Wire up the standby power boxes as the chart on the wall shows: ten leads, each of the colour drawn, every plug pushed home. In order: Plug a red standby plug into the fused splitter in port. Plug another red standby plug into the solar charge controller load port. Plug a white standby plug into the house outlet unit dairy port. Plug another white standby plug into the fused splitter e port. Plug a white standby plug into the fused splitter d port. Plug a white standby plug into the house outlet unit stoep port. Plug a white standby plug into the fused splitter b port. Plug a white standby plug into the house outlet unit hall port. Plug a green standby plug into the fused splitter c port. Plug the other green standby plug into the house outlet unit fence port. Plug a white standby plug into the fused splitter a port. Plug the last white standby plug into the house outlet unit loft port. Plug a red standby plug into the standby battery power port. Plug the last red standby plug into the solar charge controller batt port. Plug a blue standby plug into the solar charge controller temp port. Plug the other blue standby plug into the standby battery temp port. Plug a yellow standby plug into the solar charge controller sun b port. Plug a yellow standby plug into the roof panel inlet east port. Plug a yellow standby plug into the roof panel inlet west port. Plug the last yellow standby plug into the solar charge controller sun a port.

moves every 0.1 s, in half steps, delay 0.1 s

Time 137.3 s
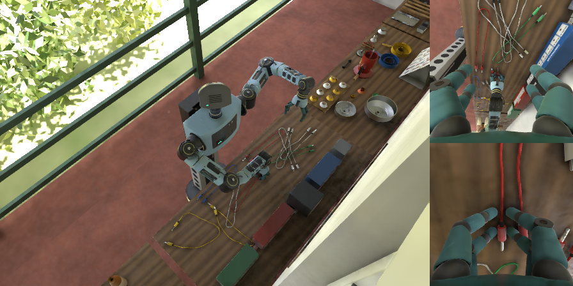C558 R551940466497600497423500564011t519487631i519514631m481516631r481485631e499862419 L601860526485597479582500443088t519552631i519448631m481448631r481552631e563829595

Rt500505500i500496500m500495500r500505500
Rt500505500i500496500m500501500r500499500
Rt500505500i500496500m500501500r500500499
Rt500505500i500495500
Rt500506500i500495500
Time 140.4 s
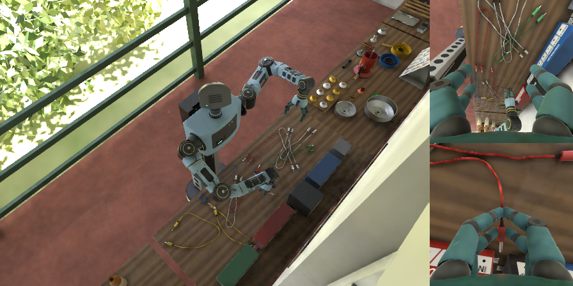C558 R554926434492600505556500583000t518498631i519508632m481513630r481488630e488858403 L601860526485597479582500443088t519552631i519448631m481448631r481552631e563829595

R530532448
R524522467
R512514482
hold
hold
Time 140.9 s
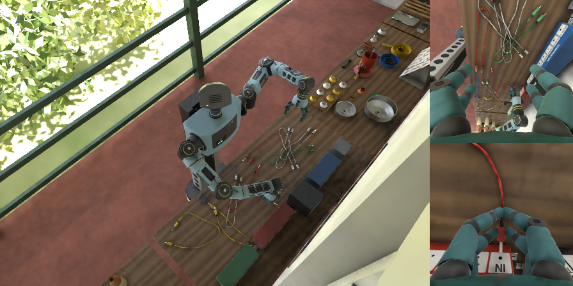C558 R560932423492599506566500575000t518498631i519508632m481513630r481488630e490860407 L601860526485597479582500443088t519552631i519448631m481448631r481552631e563828595

R499498498499500498500
hold
R498498501
hold
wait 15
R503498493
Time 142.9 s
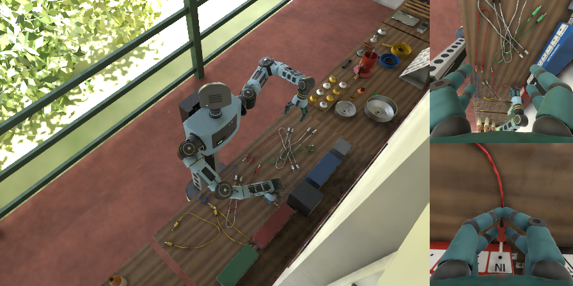C558 R560932423493600506566500575000t518498631i519508632m481513630r481488630e490860407 L601860526485597479582500443088t519552631i519448631m481448631r481552631e563828595

R508498487
R508498487
R506498491
R506498494
R504498495
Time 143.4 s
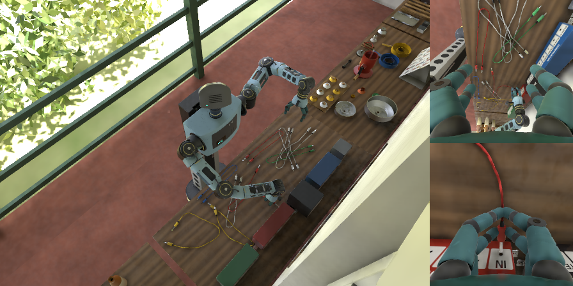C558 R562932421493600506566500575000t518498631i519508632m481513630r481488630e491859408 L601860526485597479582500443088t519552631i519448631m481448631r481552631e563828595

R504500492
R506500491
R508498490
R509496489
R511496488
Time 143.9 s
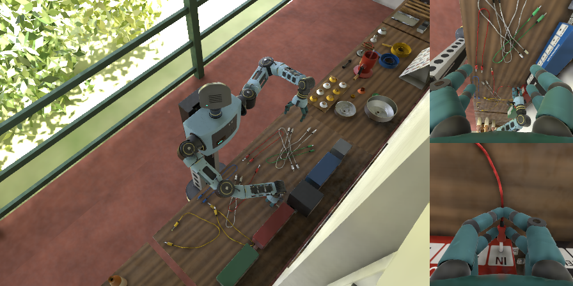C558 R563932420493600506566500575000t518498631i519508632m481513630r481488630e493859409 L601860526485597479582500443088t519552631i519448631m481448631r481552631e563828595

R511496488
R511496488
R513496487
R513498484
R512500485
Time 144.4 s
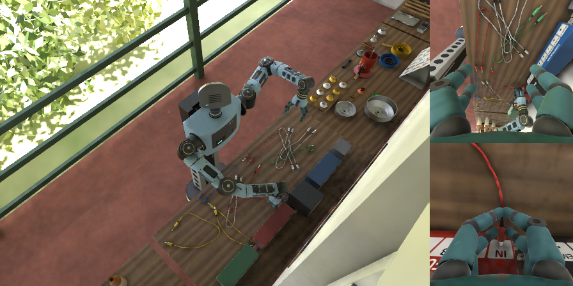C558 R566932417493600506566500575000t519498631i519508632m481513630r481488630e495858411 L600860526485597479582500443088t519552631i519448631m481448631r481552631e563828595

R513498484
R515498483
R517498479
R515500483
R510500486
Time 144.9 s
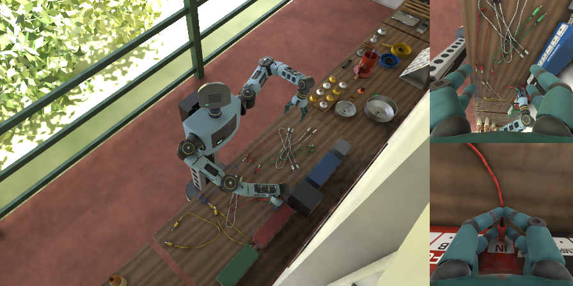C558 R568932415492600506566500575000t519498631i519508632m481513630r481488630e498857415 L600860526485597479582500443088t519552631i519448631m481448631r481552631e563828595

R508498490
hold
hold
hold
hold
R501500494i500469479m500472483r500527484 L495514479500496500500t500495500i500506500m500507500r500494500
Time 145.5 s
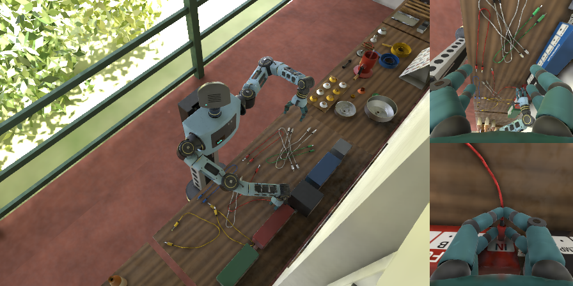C558 R569932415492600506566500575000t519498631i519508632m481512630r481488630e499857416 L600860526485597479582500443088t519552631i519448631m481448631r481552631e563828595

R497500499t500505496i500484490m500485493r500514493 L490530456500490500500t500489500i500513500m500513500r500488500
R496500501t500474503i500517501m500515502r500484502 L481550426502472499500t500489500m500513500r500488500
R496496501t500456501i500540500m500537501r500463501 L474564407506452498500t500489500i500512500m500512500r500488500
R494486502t500460501i500546500m500541500r500459500 L466572400508426497500t500489500i500512500m500512500r500488500
R488470508t500473497i500532498m500529498r500463496 L462572400508404497500t500489500i500512500m500512500r500488500
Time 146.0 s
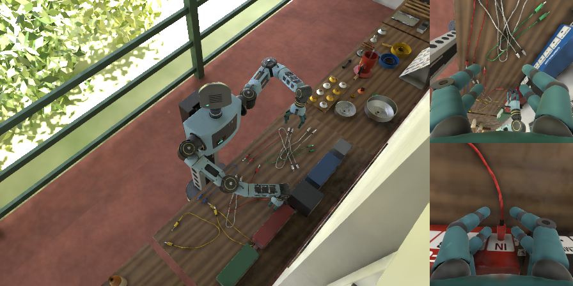C558 R569932415493600506566500575047t519466634i519530633m481533633r481467633e498857414 L598869515489597479591501459060t519538631i519462631m481463631r481538631e566828593

R474452522i500515498m500512498r500474495 L461568403508390497500t500488500i500512500m500512500r500488500
R451440535r500488497e458486441 L464564406508384497500t500491500m500508500
R419432530500494500500r500503501e431482419 L461562413509382499500t500492498i500512498m500512498r500488498
R387428515500488500500r500509502e406478407 L457562418508382502500t500495500i500504500m500504500r500495500
R368426490498478497500 L446562428508382504500t500491498i500511497m500511497r500488497
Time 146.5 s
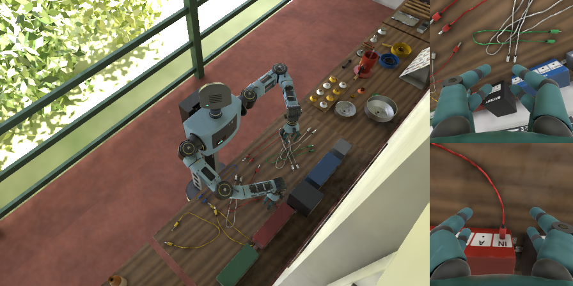C558 R561922419494600505565500576088t519448631i519552631m481552631r481441629e491855405 L592883496505599485594500534028t519523631i519478630m481479630r481522631e579830582

R359422469497466495500r500505501 L439562438506382506500t500483494i500523491m500523491r500477491
R359422455496454493500 L429562449506382506500t500501501i500499501m500498501r500502501e551536408
R360420449494446492500 L425564456506382508500t500507502e541536407
R361420447495440489500 L423562460504382509500
R361422447495438489500 L421562461502382511500
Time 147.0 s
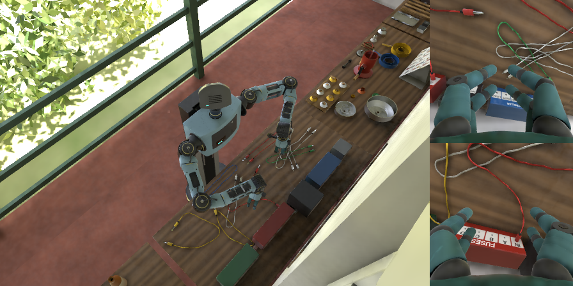C558 R534906412500600500542500591088t519448631i519552631m481552631r481447631e465849387 L579896485508600497539500592020t519519631i519483630m481483630r481517630e592838563

R361420447497436488500 L419562463499382510500
R361422447498436487500 L421564464498382511500
R361420447498436487500 L419564465495382511500
R362422446500436486500 L419566465493384512500
R363422447500436486500 L412576463492388510500
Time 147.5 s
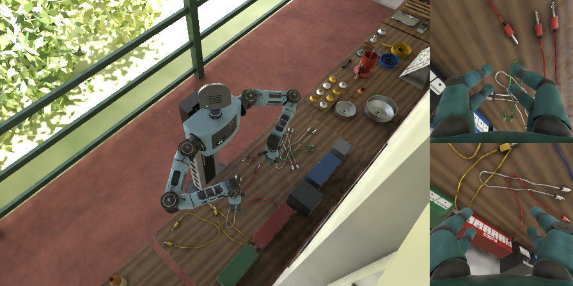C558 R506890401512599500499500600088t519448631i519552631m481552631r481448631e429839385 L563909477501600501458500591025t519521631i519480631m481479631r481521631e595848547

R363422447503436486500 L408588460491394508500e480572441
R365420446505438487500 L414592466492420506500
R365420446505440487500 L428586476495448503500
R365420446507448488500 L449570489496474501500
R369420448506458491500e434490581 L468552495496488501500
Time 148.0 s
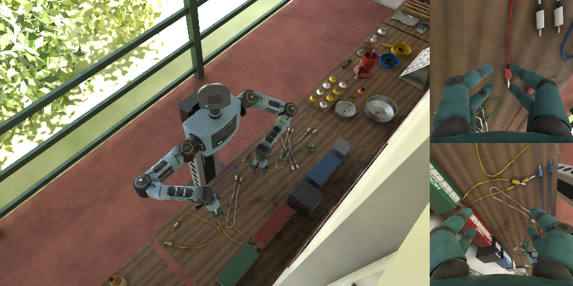C558 R479874390520598510457500590088t519448631i519552631m481552631r481448631e397829403 L547927470498600497415500552025t519521631i519479631m481479631r481521631e591862536

R383428456506470494500e453498563 L483532500
R402440462502482496500e470504544
R426456473502490499500
R447470482 L499502503500500500500
R470482491
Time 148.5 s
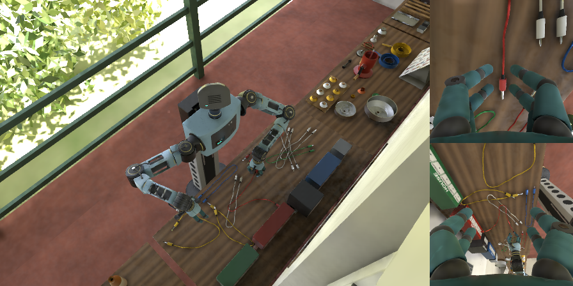C558 R460862381522596515442501582088t519448631i519552631m481552631r481448631e387828416 L543932469498600495413500549025t519521631i519479631m481479631r481521631e588866534

R483490497
hold
hold
R499498503 L501498502
hold
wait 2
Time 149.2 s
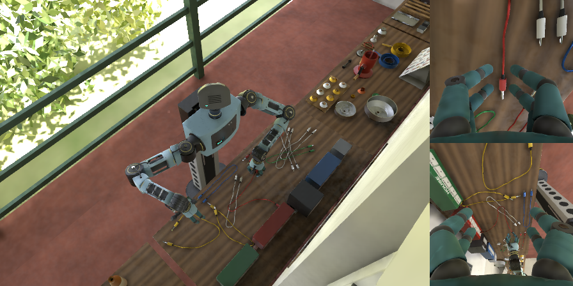C558 R456860380522596516442500581088t519448631i519552631m481552631r481448631e386828417 L543932469498600495413500549025t519521631i519479631m481479631r481521631e588866534

R503498505 L502500503
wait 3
R501498504
hold
hold
L499508506
L499516510
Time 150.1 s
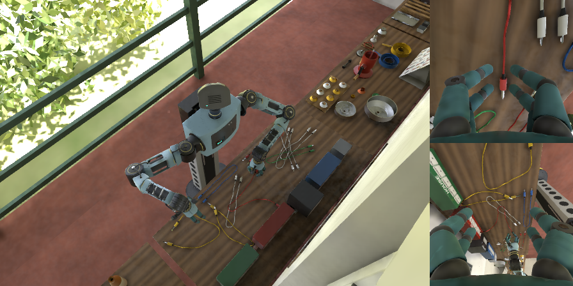C558 R456860380522596516442500581088t519448631i519552631m481552631r481448631e386828417 L544932469498600495413500549025t519521631i519479631m481479631r481521631e588866534

L499526513500502500500
L498532511
L497534509
L497530507500502500500
L501522504
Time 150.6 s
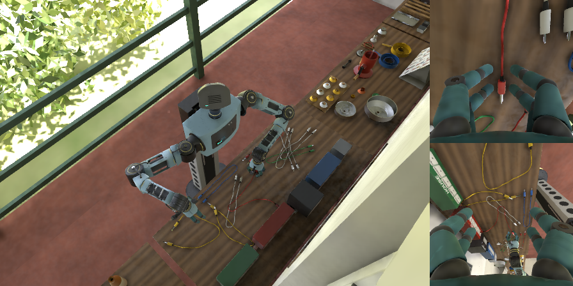C558 R456860380522596516442500581088t519448631i519552631m481552631r481448631e386828417 L543937471497600496413500550025t519521631i519479631m481479631r481521631e587868535

L499514503
hold
hold
hold
Lt500496500i500505500m500505500r500495500
hold
